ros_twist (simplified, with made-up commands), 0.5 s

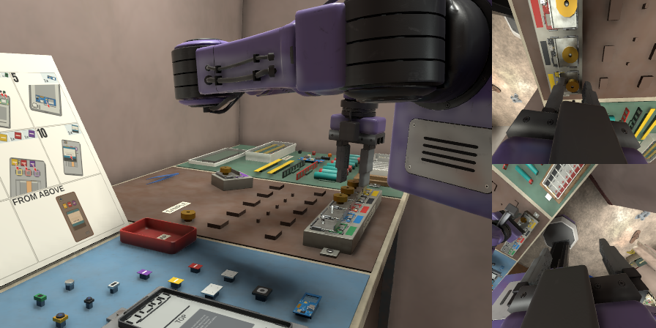R 338 -257 308, 0 0 -100, 0 -100 0, 94. L 378 -27 49, 0 0 -100, 93 37 0, 36. Base. Camera -241 587 252, 84 -50 -21, -50 -86 3

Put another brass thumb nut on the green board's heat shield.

right_twist: {linear: {x: 0.000, y: 0.000, z: 0.000}, angular: {x: 0.00, y: 0.00, z: 0.00}}
right_gripper: {position: 0.094}
left_twist: {linear: {x: -0.001, y: -0.001, z: 0.040}, angular: {x: 0.00, y: 0.00, z: 0.00}}
left_gripper: {position: 0.036}
cmd_vel: {linear: {x: 0.000, y: 0.000}, angular: {z: 0.000}}
